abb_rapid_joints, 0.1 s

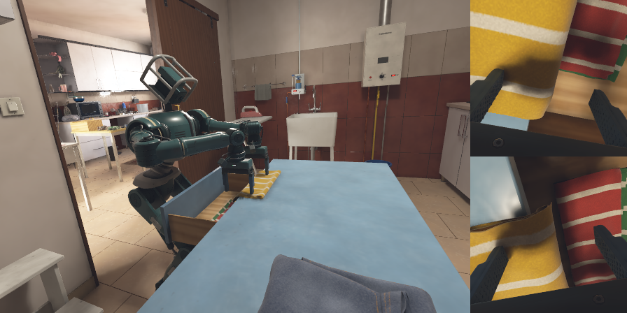R joints 88 45 -87 94 -91 92 -41, 495 -218 815, 1 0 -100, -100 0 -1, 95. L joints 81 9 -76 79 78 -100 -23, 492 -2 814, 1 1 -100, -100 -1 -1, 94. Torso joints 243. Base. Camera 848 -990 1172, -41 88 -25, 91 40 -8
T_ROB_R: MoveAbsJ [88.2,44.9,-86.7,94.3,-91.3,91.8,-40.9], vmax, fine, tool0;
T_ROB_R: g_MoveTo 94.9;
T_ROB_L: MoveAbsJ [80.9,9.5,-76.3,78.5,77.7,-100.0,-22.8], vmax, fine, tool0;
T_ROB_L: g_MoveTo 94.4;
Set_torso [243.4];
Set_base [0.0,0.0,0.0];

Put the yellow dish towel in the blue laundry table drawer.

T_ROB_R: MoveAbsJ [88.0,45.1,-86.8,94.8,-91.8,91.2,-40.6], vmax, fine, tool0;
T_ROB_R: g_MoveTo 94.7;
T_ROB_L: MoveAbsJ [80.8,9.6,-76.8,79.4,76.9,-99.7,-22.2], vmax, fine, tool0;
T_ROB_L: g_MoveTo 94.2;
Set_base [0.0,-0.1,0.0];
